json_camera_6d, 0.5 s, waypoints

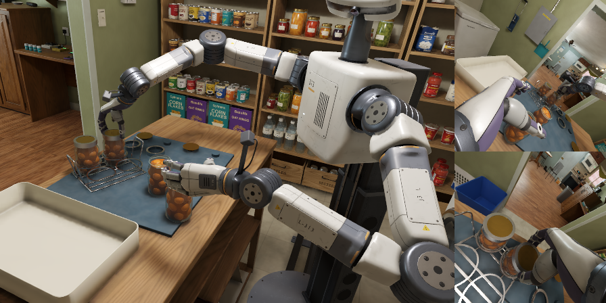R -401 -68 1138, -6 89 45, -88 -27 40, 66, tips 15 6 124, 24 87 126, 6 88 125, -10 43 56, -22 42 51. L -96 29 803, -34 -20 92, 94 -9 33, 95, tips 15 9 124, 21 -101 126, 4 -102 126, -13 -103 122, -28 -102 104. Base. Camera 623, 8 -89 -45
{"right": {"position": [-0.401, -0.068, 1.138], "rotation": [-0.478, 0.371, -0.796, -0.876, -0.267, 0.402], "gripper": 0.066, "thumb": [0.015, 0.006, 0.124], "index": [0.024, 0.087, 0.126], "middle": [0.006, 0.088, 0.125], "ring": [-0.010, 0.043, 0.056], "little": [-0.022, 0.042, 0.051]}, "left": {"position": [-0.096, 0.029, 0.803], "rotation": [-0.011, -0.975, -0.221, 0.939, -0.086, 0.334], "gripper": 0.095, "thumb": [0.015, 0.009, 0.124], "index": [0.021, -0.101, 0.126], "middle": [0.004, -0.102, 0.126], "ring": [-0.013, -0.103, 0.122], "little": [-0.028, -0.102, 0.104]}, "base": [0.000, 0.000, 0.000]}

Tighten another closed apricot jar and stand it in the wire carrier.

{"right": {"position": [-0.401, -0.068, 1.138], "rotation": [-0.478, 0.372, -0.795, -0.876, -0.265, 0.403], "gripper": 0.083, "thumb": [0.015, -0.002, 0.124], "index": [0.024, 0.095, 0.126], "middle": [0.006, 0.095, 0.125], "ring": [-0.010, 0.041, 0.062], "little": [-0.022, 0.041, 0.054]}, "left": {"position": [-0.096, 0.029, 0.803], "rotation": [-0.010, -0.975, -0.222, 0.939, -0.086, 0.334], "gripper": 0.095, "thumb": [0.015, 0.008, 0.124], "index": [0.021, -0.103, 0.126], "middle": [0.004, -0.102, 0.126], "ring": [-0.013, -0.103, 0.122], "little": [-0.028, -0.102, 0.104]}, "base": [0.000, 0.000, 0.000]}
